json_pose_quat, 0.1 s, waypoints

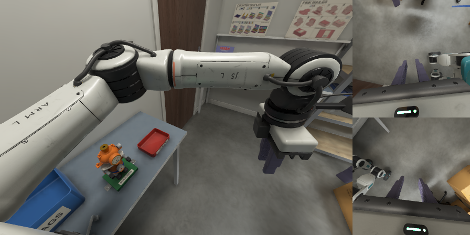R 421 -451 177, 0 0 -100, 39 -92 0, 51. L 380 -191 213, 0 -24 -97, -100 -3 1, 29. Base. Head 13 40. Camera 154 19 529, 74 17 -64, 23 -97 0
{"right": {"position": [0.421, -0.451, 0.177], "rotation": [0.002, -0.980, -0.198, 0.002], "gripper": 0.051}, "left": {"position": [0.380, -0.191, 0.213], "rotation": [0.089, 0.711, -0.692, 0.085], "gripper": 0.029}, "base": [0.000, 0.000, 0.000], "head": [0.230, 0.700]}

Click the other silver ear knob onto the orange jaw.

{"right": {"position": [0.420, -0.450, 0.178], "rotation": [0.002, -0.979, -0.202, 0.000]}, "left": {"position": [0.379, -0.191, 0.214], "rotation": [0.088, 0.707, -0.697, 0.085]}, "base": [-0.078, 0.000, -0.001], "head": [0.234, 0.699]}
